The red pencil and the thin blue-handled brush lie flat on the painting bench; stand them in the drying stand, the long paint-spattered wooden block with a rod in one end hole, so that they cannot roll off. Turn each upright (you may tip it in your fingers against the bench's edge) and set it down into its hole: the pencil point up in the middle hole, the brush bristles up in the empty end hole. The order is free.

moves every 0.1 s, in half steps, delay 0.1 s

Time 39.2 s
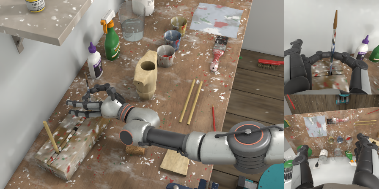C550 R574640531500600500467500406126t500425645i523574647m500574647r477574647e654601546 L449711431418502557557503582002t500513628i523418643m500492631r477417642e562679357

L500500500t500497498m500503499
Lt500499500m500501500
Lt500501500m500499500
Lt500502500
Lt500502500m500498500
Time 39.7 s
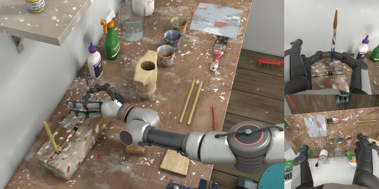C550 R574640531500600500467500406126t500425645i523574647m500574647r477574647e654601546 L449711431418502557557503582004t500513629i523418643m500491631r477417642e562679357

Lt500504500i500496498m500495500r500496498
Lt500506500i500488493m500491500r500489494
Lt500504500i500487492m500493499r500485491
Li500487491r500487491
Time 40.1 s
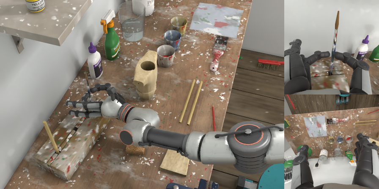C550 R574640531500600500467500406126t500425645i523574647m500574647r477574647e654601546 L449711431418502557557503582014t500517629i523411640m500485631r477410639e562679357

Li500490492r500491493
Li500493494
Lr500496496
Li500497498
